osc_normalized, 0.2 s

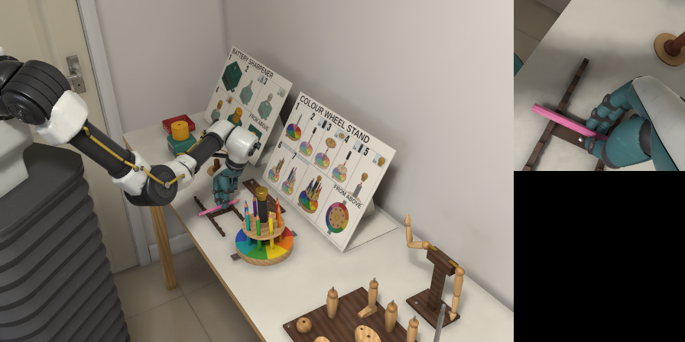R 423 -332 819, -37 -9 -93, 60 74 -31, 7, tips 15 35 125, 24 56 125, 7 57 125, -10 41 64, -21 39 58. Base. Camera -662 -943 1746, 76 35 -55, 38 -92 -5

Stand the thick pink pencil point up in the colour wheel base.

[0.001, -0.003, 0.018, -0.006, 0.001, -0.007, 0.93, 0.000, 0.000, 0.000, 0.000, 0.000, 0.000, 0.000, 0.000, 0.000, 0.000, 0.000, 0.000, 0.000, 0.000, 0.000, 0.000, 0.000, 0.000]
